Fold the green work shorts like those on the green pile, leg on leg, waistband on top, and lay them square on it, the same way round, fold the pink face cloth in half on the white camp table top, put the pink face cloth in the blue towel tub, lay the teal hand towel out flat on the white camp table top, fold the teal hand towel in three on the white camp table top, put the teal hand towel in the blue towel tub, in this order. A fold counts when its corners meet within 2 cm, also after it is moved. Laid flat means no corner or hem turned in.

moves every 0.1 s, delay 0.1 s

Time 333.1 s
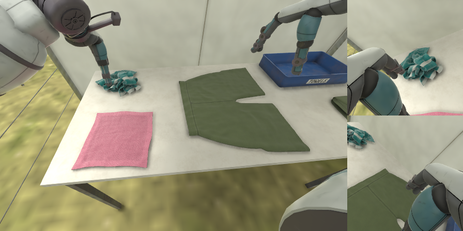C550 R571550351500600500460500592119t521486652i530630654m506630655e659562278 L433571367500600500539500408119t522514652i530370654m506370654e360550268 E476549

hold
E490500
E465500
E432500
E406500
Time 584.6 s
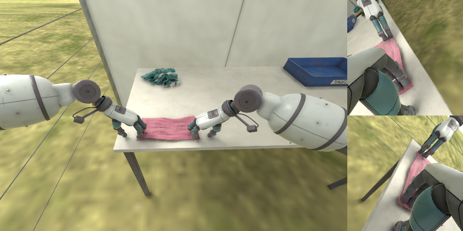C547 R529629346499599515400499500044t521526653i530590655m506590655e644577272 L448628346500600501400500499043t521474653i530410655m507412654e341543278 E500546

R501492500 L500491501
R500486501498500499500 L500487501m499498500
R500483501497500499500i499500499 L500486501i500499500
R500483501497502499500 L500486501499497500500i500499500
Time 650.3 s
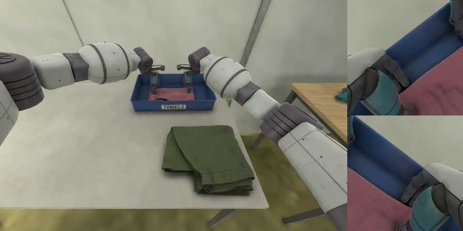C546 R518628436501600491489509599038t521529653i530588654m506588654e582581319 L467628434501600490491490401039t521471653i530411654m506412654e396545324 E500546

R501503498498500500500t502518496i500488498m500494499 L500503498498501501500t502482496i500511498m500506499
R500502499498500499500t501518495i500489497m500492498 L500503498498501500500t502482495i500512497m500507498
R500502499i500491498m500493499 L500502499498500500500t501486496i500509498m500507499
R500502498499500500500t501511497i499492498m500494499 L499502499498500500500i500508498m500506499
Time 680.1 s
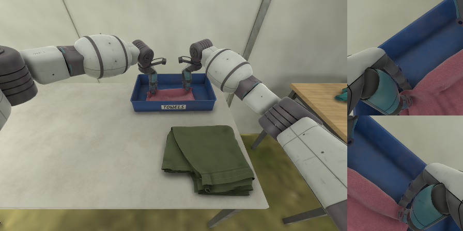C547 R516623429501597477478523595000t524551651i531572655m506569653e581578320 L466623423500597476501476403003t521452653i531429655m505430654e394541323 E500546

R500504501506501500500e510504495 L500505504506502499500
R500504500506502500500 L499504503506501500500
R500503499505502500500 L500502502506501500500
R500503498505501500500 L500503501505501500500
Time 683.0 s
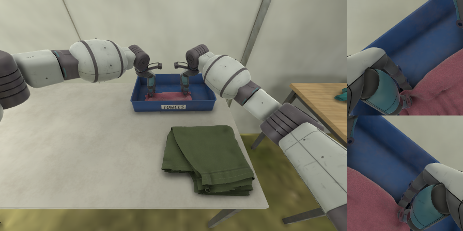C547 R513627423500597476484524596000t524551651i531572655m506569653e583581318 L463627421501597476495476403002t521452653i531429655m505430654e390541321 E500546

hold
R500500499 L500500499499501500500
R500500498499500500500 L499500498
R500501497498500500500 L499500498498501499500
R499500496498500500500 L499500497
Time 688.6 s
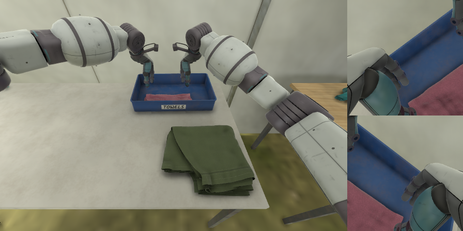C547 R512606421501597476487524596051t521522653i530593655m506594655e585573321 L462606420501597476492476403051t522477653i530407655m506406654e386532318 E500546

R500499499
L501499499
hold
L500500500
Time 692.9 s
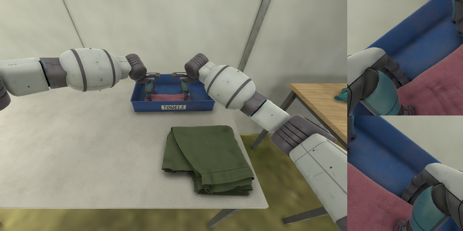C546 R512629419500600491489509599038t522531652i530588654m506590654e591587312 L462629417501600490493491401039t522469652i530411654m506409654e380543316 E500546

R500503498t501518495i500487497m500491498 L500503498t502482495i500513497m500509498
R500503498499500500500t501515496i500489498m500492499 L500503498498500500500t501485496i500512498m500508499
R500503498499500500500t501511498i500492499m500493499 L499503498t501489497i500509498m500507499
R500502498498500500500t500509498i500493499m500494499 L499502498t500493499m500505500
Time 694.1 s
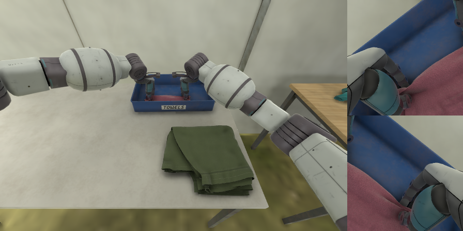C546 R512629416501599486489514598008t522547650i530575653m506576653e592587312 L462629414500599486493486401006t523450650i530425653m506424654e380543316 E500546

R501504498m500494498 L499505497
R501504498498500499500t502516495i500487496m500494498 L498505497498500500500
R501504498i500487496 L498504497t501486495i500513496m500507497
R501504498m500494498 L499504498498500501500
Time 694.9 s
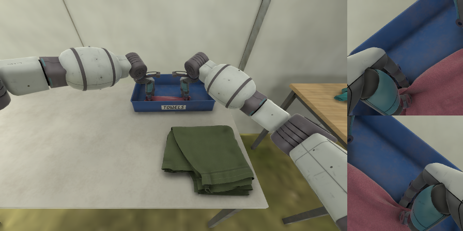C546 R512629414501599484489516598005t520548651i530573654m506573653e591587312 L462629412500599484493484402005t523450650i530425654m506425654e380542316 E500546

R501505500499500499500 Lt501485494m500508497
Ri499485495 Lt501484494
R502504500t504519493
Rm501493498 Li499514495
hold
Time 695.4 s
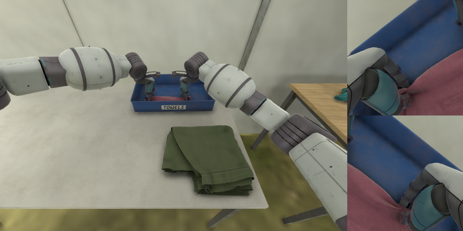C546 R512629414501599483489517598004t520547652i530573654m506572654e591587313 L462629412500599483493483402005t523451651i530426654m506425654e380542316 E500546

hold
R502503500t504520493i499484495 L498503500
R502497500m500493497 L498497499
R502490499500499500500 L499490498499499500500
R502482499500498501500t504521492i500484494m500492497 L499482498499499500500
R501477498500498501500t504522492m501492497 L500476498
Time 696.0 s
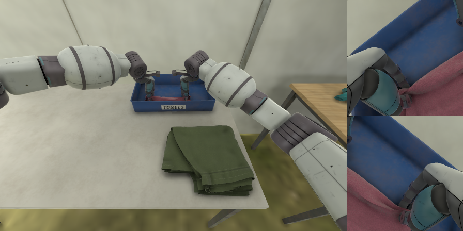C547 R512627413501599483488517598004t520547652i529571654m505571654e592586312 L462627411500598483493483402005t523451651i529426654m506426654e380541315 E500546

R500473497 L500473497
R500472496501499500500 L500472497501500500500e495484497
R500470496502500500500 L500470497502501500500
R501468495502501500500 L500468496503501500500
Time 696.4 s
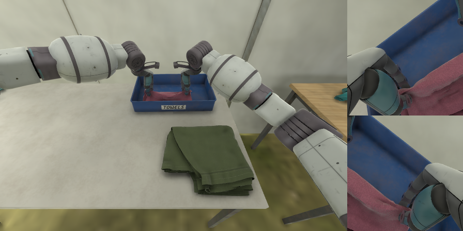C547 R513616412500599484486516598003t521547652i530571654m506571654e593583313 L462616410500599483494483402005t523451651i529426654m506426654e378536314 E500546

R501467494503501500500 L500467495503501500500
R500466494503500500500e507486504 L500467495503500500500
R500465494502500499500e505484505 L501466496502500500500e494483495
R500465494502500500500e504485504 L500465495502500500500e495481495
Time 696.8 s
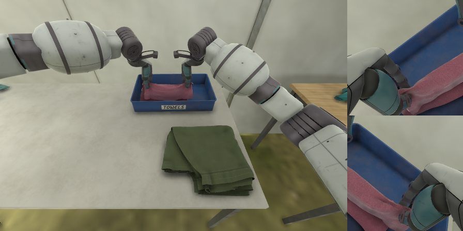C547 R513602410500599488487512598003t521547652i530571654m506571654e596578314 L462602409500599488493488401005t523451651i529426654m505426654e374530312 E500546

R500465495502500500500 L500464495502500500500e494483494
R501466495502500500500 L500466494502500500500e494485494
R500467494502500500500 L500468495502501500500e496486495
R500467494502500500500 L500467495502500500500e496486494
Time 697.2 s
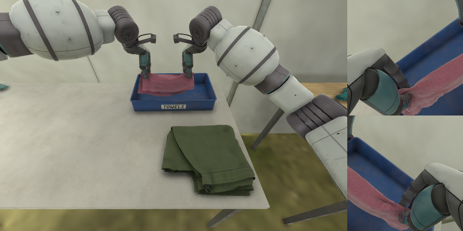C547 R513586408500600492487508599003t521547652i530571655m506571654e598571316 L462586406500600491493491401005t523451651i529426654m505426654e372522309 E500546

R500470494i499484494 L501471493501500500500e497486495
R500474492501500500500 L500474492501500501500
R500476491m500491496 L500476492
R501477491 L501477490500500500500
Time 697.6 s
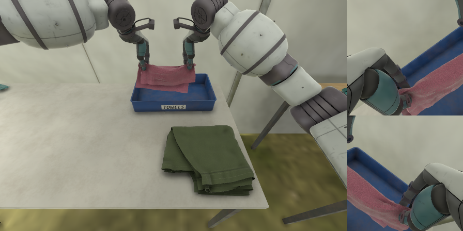C547 R513574405500600494487506599003t521548652i530571655m506571655e598566317 L462574404500600494493494400005t523450651i529426654m505425654e370517307 E500546

R500481490 L501481490
R500485491 L500485491
R500491495 L500491495
hold
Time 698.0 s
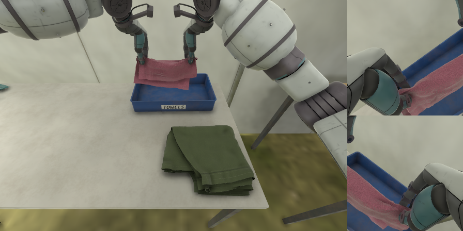C547 R513566401500600495487505599003t521547652i530571655m505571654e599563318 L462566400500600494493494400005t523450651i529426654m505425654e369514305 E500546

hold
L500501500
hold
hold
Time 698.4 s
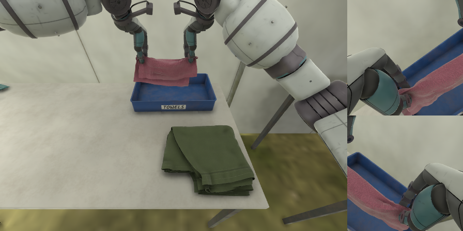C547 R513565401500600494487506599003t521547652i530571655m505571654e599562318 L462565399500600494493494400005t523450651i529426654m505425654e368514305 E500546

hold
hold
hold
hold
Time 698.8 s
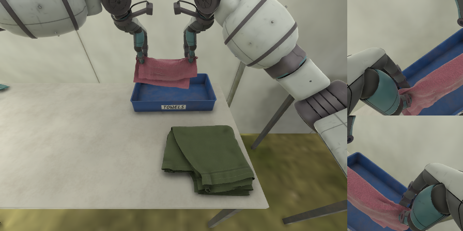C547 R513565401500600494487506599003t521547652i530571655m505571654e599562318 L462565399500600494493494400005t523450651i529426654m505425654e368514305 E500546

hold
hold
hold
hold
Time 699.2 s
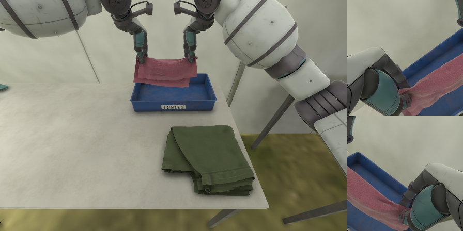C547 R513565401500600494487506599003t521547652i530571655m505571654e599562318 L462565399500600494493494400005t523450651i529426654m505425654e368514305 E500546

hold
B499501500
B497504500
B494507500
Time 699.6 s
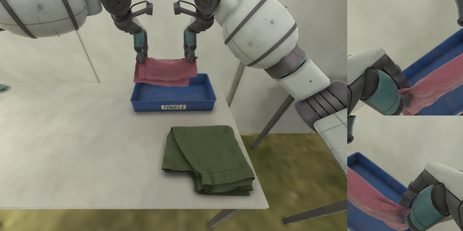C547 R513565401500600494487506599003t521547652i530571655m505571654e599562318 L462565399500600494493494400005t523450651i529426654m505425654e368514305 E500546

B491511500
L498499499 B489514500
B487517500
B484520501
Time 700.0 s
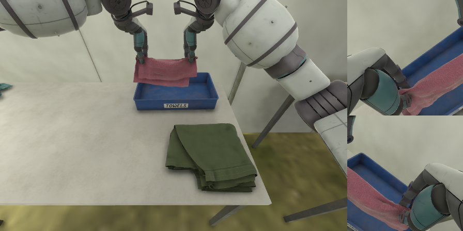C547 R513565401500600494487506599003t521547652i530571655m505571654e599562318 L462565399499600494493494400005t523450651i529426654m505425654e368514305 E500546

B482522501
B480525500
B477528500
B475530501
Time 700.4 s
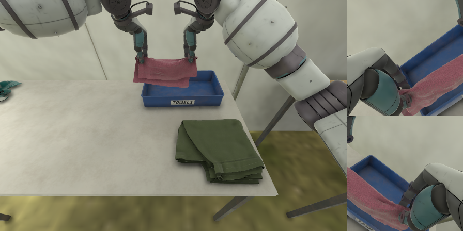C547 R513565401500600494487506599003t521547652i530571655m505571654e599562318 L462565399500600494493494400005t523450651i529426654m505425654e368514305 E500546

B474532501
B473534501
B471536500
B470537500
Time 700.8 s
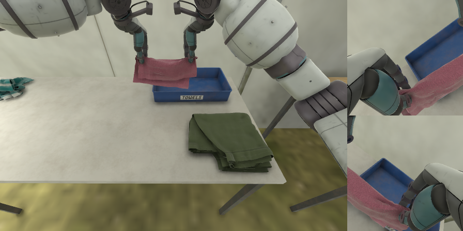C547 R513565401500600494487506599003t521547652i530571655m505571654e599562318 L462565399500600494493494400005t523450651i529426654m505425654e368514305 E500546

B469538500
B469539501
B468539501
B468540501
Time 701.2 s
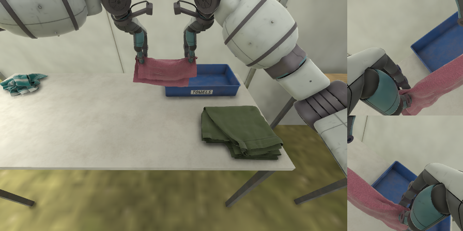C547 R513565401500600494487506599003t521547652i530571655m505571654e599562318 L462565399500600494493494400005t523450651i529426654m505425654e368514305 E500546

B468540501
B468540501
B468539501
B468539500
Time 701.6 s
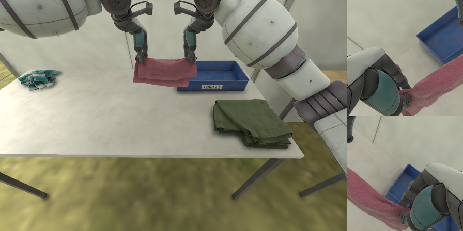C547 R513565401500600494487506599003t521547652i530571655m505571654e599562318 L462565399500600494493494400005t523450651i529426654m505425654e368514305 E500546

B469538500
B471536501
B472534501
B473533501
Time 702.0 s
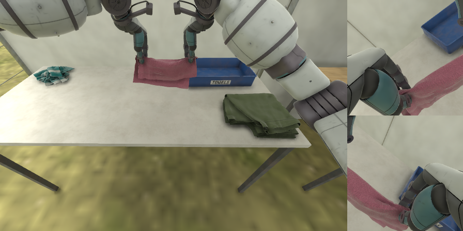C546 R513565401500600495487505599003t521547652i530571655m505571654e599562318 L462565399500600494493494400005t523450651i529426654m505425654e369514305 E500546

B475531500
B477529500
B479527500
B481524501
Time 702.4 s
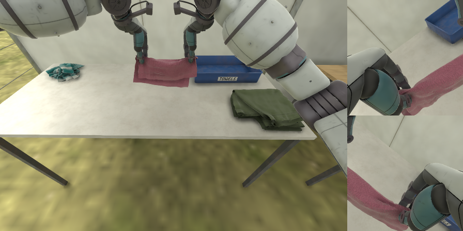C546 R513565401500600495487505599003t521547652i530571655m505571654e599562318 L462565399500600494493494400005t523450651i529426654m505425654e369514305 E500546

B483521501
B485518500
B487515500
B490512500
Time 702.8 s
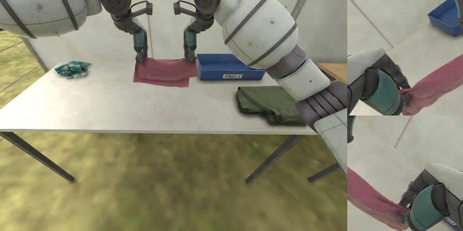C547 R513565401501600495487506599003t521547652i530571655m505571654e598562317 L462565399500600494493494400005t523450651i529426654m505425654e368514304 E500546

B493509500
B496506500
R501501501
hold
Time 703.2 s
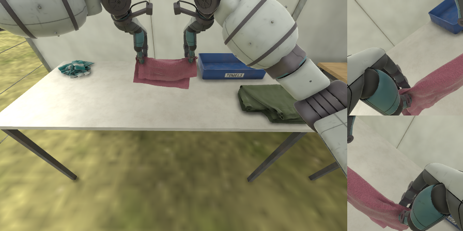C546 R513565401500600495487505599003t521547652i530571655m505571654e599562318 L462565399500600494493494400005t523450651i529426654m505425654e369514305 E500546

hold
hold
hold
hold
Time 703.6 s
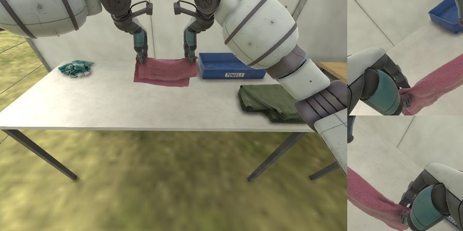C547 R513565401500600494487506599003t521547652i530571655m505571654e599562318 L462565399500600494493494400005t523450651i529426654m505425654e368514305 E500546

hold
hold
hold
hold
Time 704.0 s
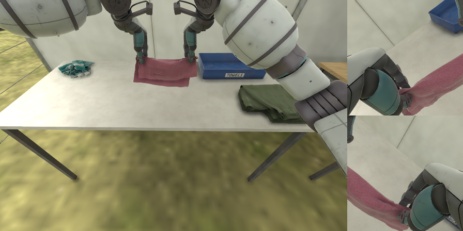C547 R513565401500600494487506599003t521547652i530571655m505571654e599562318 L462565399500600494493494400005t523450651i529426654m505425654e368514305 E500546

hold
hold
hold
R501501494 L501502495
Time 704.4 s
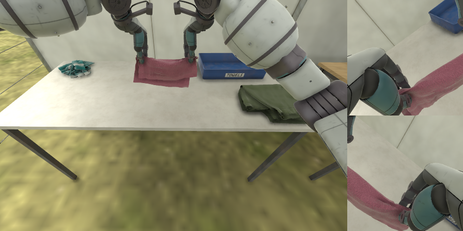C547 R513565401500600494487506599003t521547652i530571655m505571654e599562318 L462565399500600494493494400005t523450651i529426654m505425654e368514305 E500546

R501502489 L501503489
R501503485 L501504485
R501504484 L502504484501501499500
R502506483500500499500 L502506483
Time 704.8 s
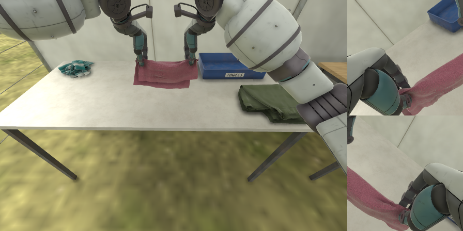C547 R513566396500600495487505599003t521547652i530571655m505571654e601564317 L462566395500600494492494400005t523450651i529426654m505425654e367515304 E500546

R502506482500501499500 L501508483
R502507481 L502509482e493501494
R501508481 L502509482e493501494
R502509481500500499500 L502509481500500499500e492502493
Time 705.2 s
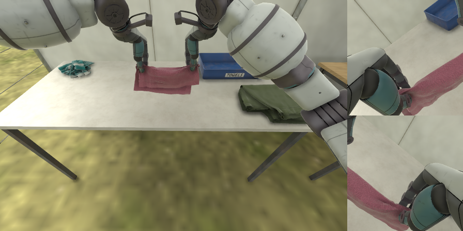C547 R514568388501600495488505599003t521547652i530571655m505571654e604567314 L463570387501600495492495400004t523450651i529426654m505425654e363516301 E500546

R502509480 L501511481501501499500
R501511480 L501512480
R500512480500501500500 L501513481
R501513480e509506492 L501514481500500499500
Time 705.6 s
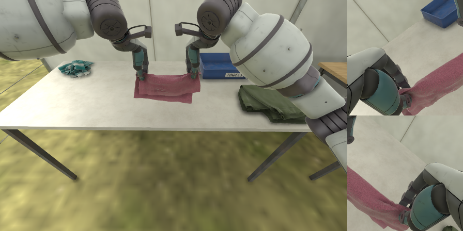C547 R515573380502600496488504599003t521548652i530571655m505571654e608570311 L464574379501600496491496400004t523450651i529426654m505425654e359518298 E500546

R501514480500500499500 L502515481
R500514480500500499500 L501515482
R499515480 L500517483500501499500
R499517480500500499500 L500519482e492506493
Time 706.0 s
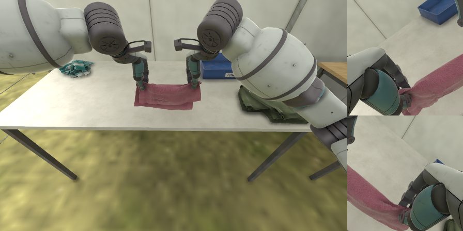C547 R515579370503600497489504599003t521548652i530571655m505571654e612575306 L464581370503600497490497401004t523450651i529426654m505425654e355522294 E500546

R499520479500500498500 L500521481500500499500
R499521480 L499521482
R499524482499500498500 L499523482499500499500
R500523487 L500524485499500498500
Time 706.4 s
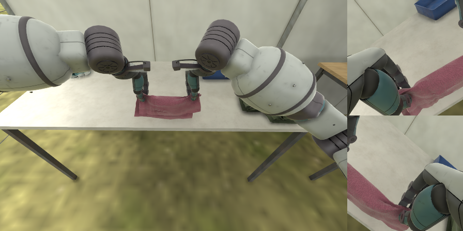C547 R514588362504600497489503599003t521548652i530571655m505571654e614579303 L464590363504600497490497401004t523450651i529426654m505425654e353525293 E500546

R499524491499500499500 L500525488e495512496
R500525496499500499500e503509493 L500526492500500499500e497510498
R500527500498500499500e503508493 L500525496e499510499
R500526503498499500500e503508492 L500525499499500499500e501511501
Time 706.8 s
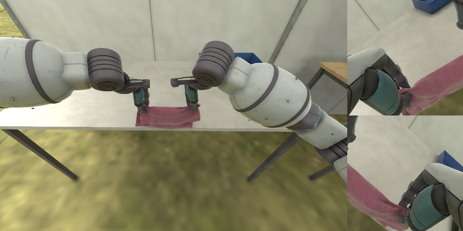C547 R515599359507600495489505599003t521547652i530571655m505571654e616584299 L464601359506600496490497401004t523450651i529426654m505425654e351531291 E500546

R500529503497499500500 L500529500498499500500e501512503
R500525505497499501500 L500527502498499500500e503512504
R500522507497499501500 L500525503e503509504
R501519512495499502500 L500521504497499500500e504507505
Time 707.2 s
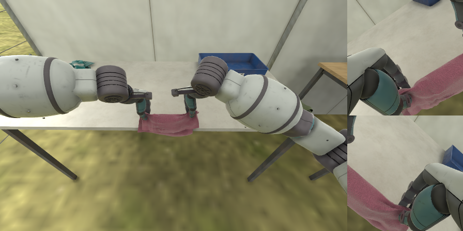C547 R514609361506599491487509599003t521547652i530571655m505571654e616587297 L464612359506600494491494401004t523450651i529426654m505425654e352535292 E500546

R501517516494498502500 L500517506495498501500
R501513521495498502500 L500513513494498502500
R501515521494498502500 L500513517493498502500
R501513521494498502500 L501511520493498502500i500514495
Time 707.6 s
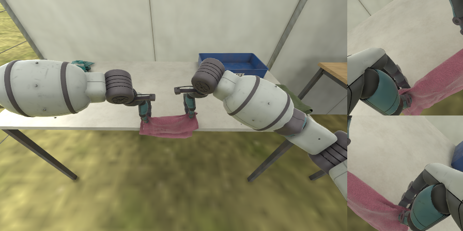C547 R515616367504598483484517597003t521547652i530571655m505571654e615589297 L464619363505599486494487401005t522451651i529426654m505426654e355538296 E500546

R501512520495499502500 L501509519494498502500
R501511517496499502500 L500508517494498502500
R501511515496498502500 L500507515495498502500e513498512
R501510514496498502500 L501507514495498502500e513497512
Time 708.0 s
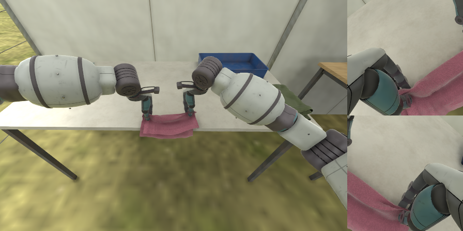C547 R515621375502597475481525595003t521547652i530570655m505570654e611590299 L464623370502597477497477403005t522451651i529426654m505426654e361538301 E500546

R500509514497499502500 L500506513496498502500
R500508513497499501500 L500505512496499502500t502483494
R500507511497499501500 L500504510497499502500
R500504506 L501503506
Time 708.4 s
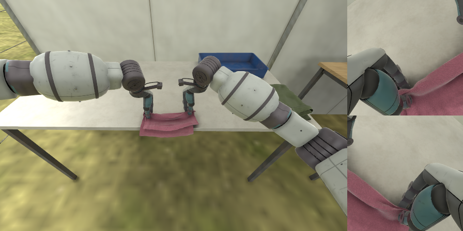C547 R515625381500595470479530593003t521547653i530570655m506570654e608591301 L464625375500595470500470405005t522451651i529427654m505426654e367538306 E500546

Li500514495m501508497
L500499500500500500500
hold
Lt502482493
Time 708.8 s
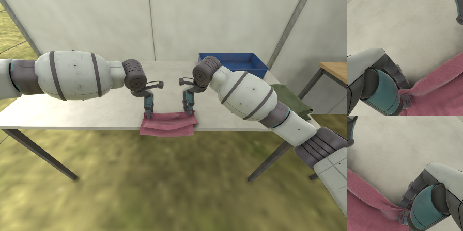C547 R515626381500595469478530593003t521546653i530570655m506570654e607591302 L465626376500595469500469405005t522451651i529427654m506426654e368538308 E500546

hold
hold
R501501501
L500501501
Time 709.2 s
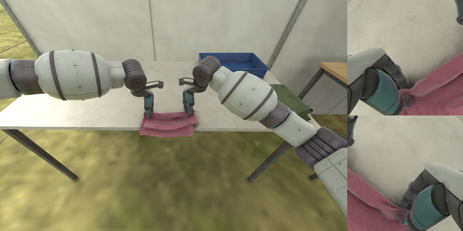C547 R515626381500595469478530593003t521546653i530570655m506570654e607591301 L465626376500595469501469405005t522451651i530427654m506426654e368538307 E500546

hold
hold
hold
hold
R500500502 L500500501499500500500
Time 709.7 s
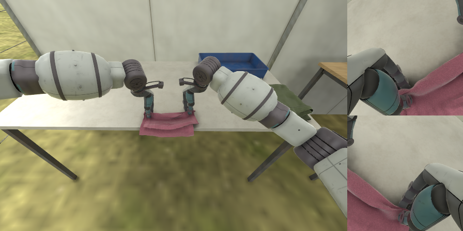C547 R515626382500595469478530593003t521546653i530570655m506570654e607591301 L465626376500595469501469405005t522451651i530427654m506426654e368538308 E500546

R500501503499500500500 L500500503
R500501504 L500501505499500500500
R500501505499500500500 L500501506499500500500
R500501506499500500500 L500501506498500500500
